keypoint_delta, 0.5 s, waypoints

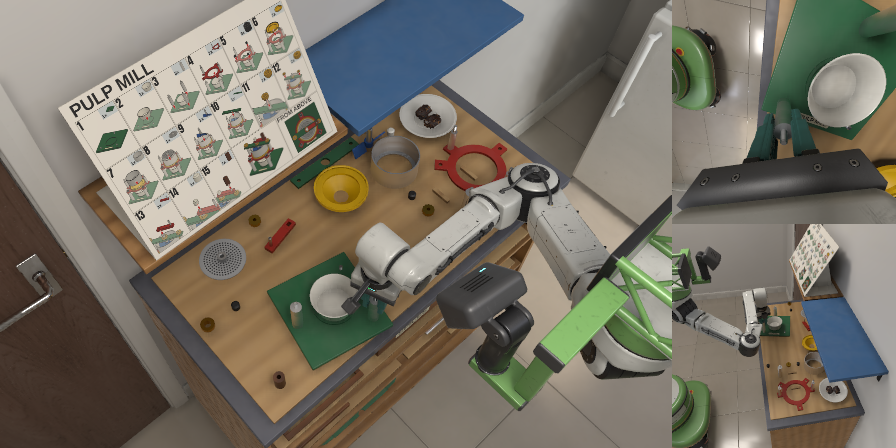R 85 1263 595, 0 100 0, -88 0 47, 23. Base. Camera 1359, 0 85 53, 100 0 0

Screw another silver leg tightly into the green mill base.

R500500499509501494491501507 B500500500
